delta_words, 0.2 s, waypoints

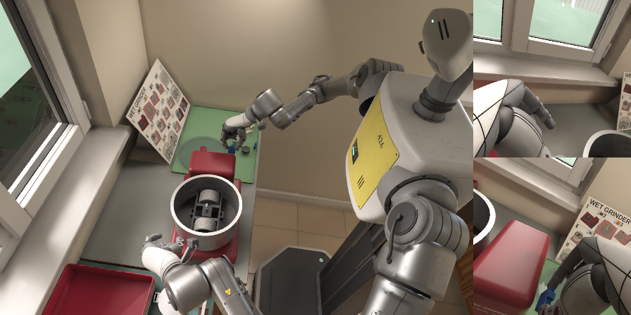R 53 867 798, 1 99 -16, -98 4 20, 10, tips 16 33 134, 17 71 135, 7 47 69, -11 45 61. L -124 809 387, 15 66 74, 99 -7 -14, 24, tips 14 -23 134, 16 -79 136, 7 -47 80, -11 -43 71. Base. Camera 1101, 6 76 65, 100 -8 0

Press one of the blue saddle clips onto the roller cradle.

R left 10 up 61 near 20 tipnear 8 cw 2 tipright 1 close 10t502516495i502483495m500501498r500502499 L right 6 up 3 away 6 tipaway 7 ccw 3 tipright 4 open 1t500500500i500500500m500500500r500500500 B500500500
